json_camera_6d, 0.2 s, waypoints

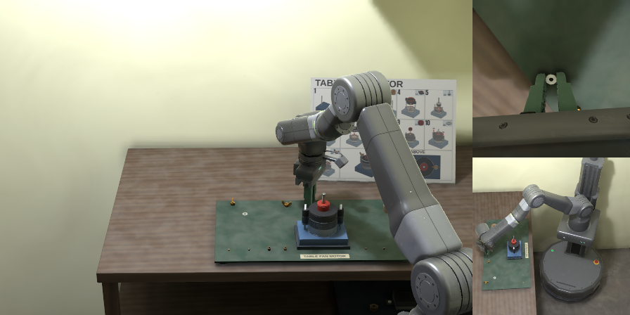R 200 118 2139, 0 89 46, -43 42 -80, 13. Camera 1965, 0 -89 -46
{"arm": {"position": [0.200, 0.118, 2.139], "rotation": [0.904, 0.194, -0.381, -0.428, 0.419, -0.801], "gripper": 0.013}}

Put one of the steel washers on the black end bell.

{"arm": {"position": [0.199, 0.120, 2.138], "rotation": [0.904, 0.194, -0.381, -0.427, 0.418, -0.802], "gripper": 0.009}}
